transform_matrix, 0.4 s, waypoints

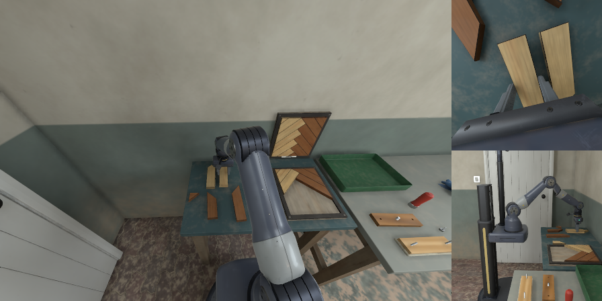R 613 139 42, 0 0 -100, 2 100 0, 49. Base. Camera 26 151 733, 75 -3 -66, -4 -100 0
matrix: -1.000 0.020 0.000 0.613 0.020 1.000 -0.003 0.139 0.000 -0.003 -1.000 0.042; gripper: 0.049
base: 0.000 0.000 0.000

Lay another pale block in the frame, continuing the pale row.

matrix: -0.941 0.339 -0.001 0.601 0.339 0.941 -0.005 0.107 -0.001 -0.005 -1.000 0.080; gripper: 0.037
